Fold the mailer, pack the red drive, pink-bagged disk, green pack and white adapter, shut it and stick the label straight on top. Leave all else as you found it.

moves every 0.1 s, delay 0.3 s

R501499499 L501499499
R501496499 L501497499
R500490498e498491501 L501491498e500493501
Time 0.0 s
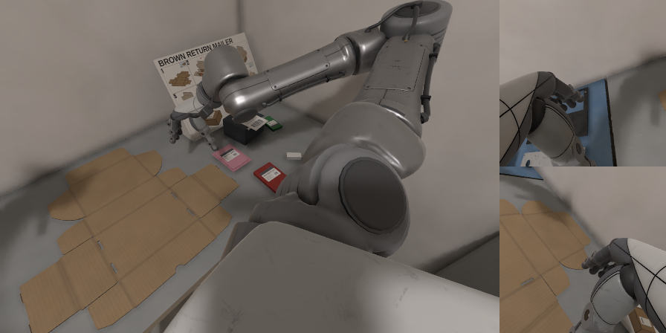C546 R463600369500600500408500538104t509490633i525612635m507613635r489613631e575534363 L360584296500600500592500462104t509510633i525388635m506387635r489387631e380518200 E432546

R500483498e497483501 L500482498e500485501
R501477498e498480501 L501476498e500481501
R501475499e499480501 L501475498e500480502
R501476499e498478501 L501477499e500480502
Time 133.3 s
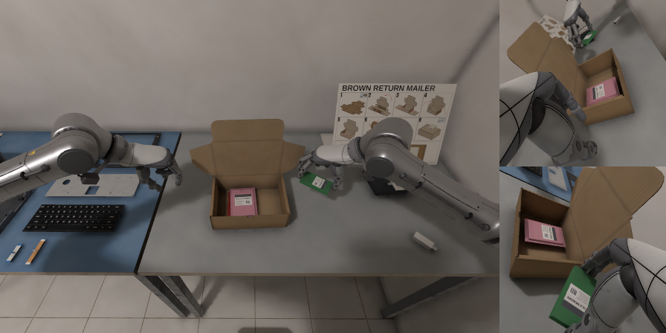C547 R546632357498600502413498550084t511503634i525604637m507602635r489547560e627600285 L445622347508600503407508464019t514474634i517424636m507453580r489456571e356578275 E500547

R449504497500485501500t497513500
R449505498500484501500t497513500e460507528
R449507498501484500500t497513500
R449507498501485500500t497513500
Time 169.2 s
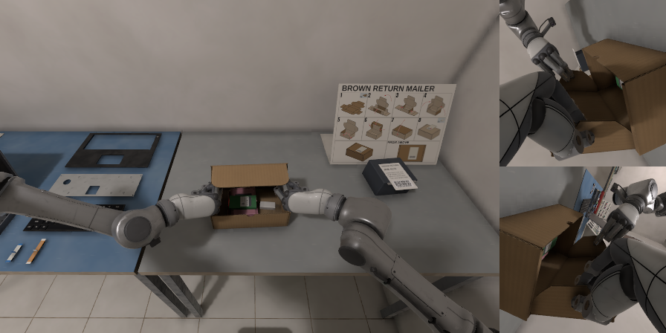C547 R527630351476525594403500475000t517541633i525555635m509554634r489547560e615631244 L475630349517526595402500518000t517461633i518448635m507452568r489454560e371567304 E500547

R501523494505500501500t503524490 L499523495505500499500t501478491e508519501
R501514497t503524490 L499514498t501478491i505526486
Rt503524490 L499505499t501479491
R501501499t503524490 Lt501479492
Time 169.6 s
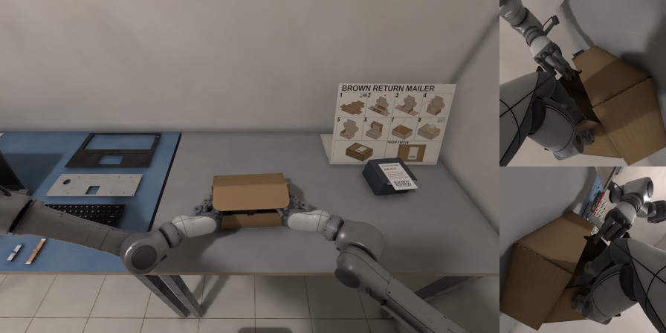C547 R527640348476514596403501475000t517541633i525555635m509555634r489547560e616631237 L475640346517514597402500517000t517460633i518447635m507452568r489454560e374578303 E500547

Rt503524490 Lt501479492
R500499499500500500500t503524490 L500499499500500500500t501479492
Rt503524490 Lt501479492
Rt503524489 Lt501478491
Rt503524489m496489494 Lt501478491
R500499499500500500500t503524489 L500499499t501478491
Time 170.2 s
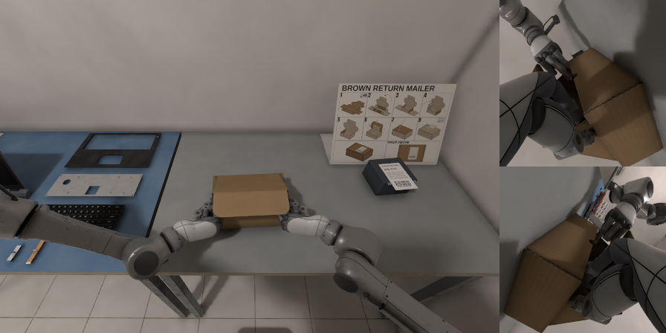C547 R527641347476513596403501475000t517541633i525555635m509555634r489547560e616631236 L475641345517514598402500517000t517460633i519447635m507452568r489454560e374579302 E500547

Rt503523490m498489495 Lt501479491
Rt502523490i497488494m502491496 Lt501479491
Rt502523490 Lt501479491
Rt502520492i497489495 Lt501482493i504523488
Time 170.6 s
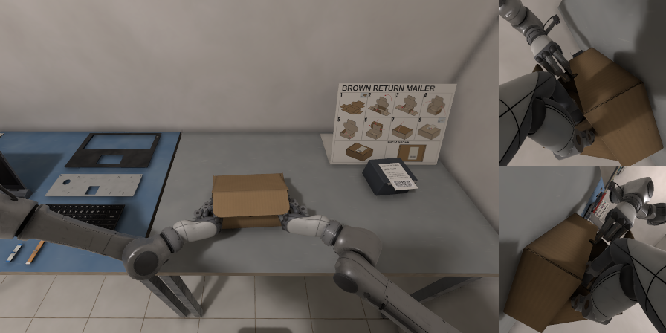C547 R527641347476513596403501475000t517541633i525555635m503555635r489547560e616631236 L475641345517514598402500517000t517460633i519447635m507452568r489454560e374579302 E500547

R500500499t501508497i498496498m500496498 L500500499t500492498i501510496
R501501499499500501500t500499500i499500500m499500500 L499501500t500501500i500499500
Ri499501500m499501500
R500501500499500500500t500499500 Lt500501500
Ri500501500m500501500 Lt500501500i500500499
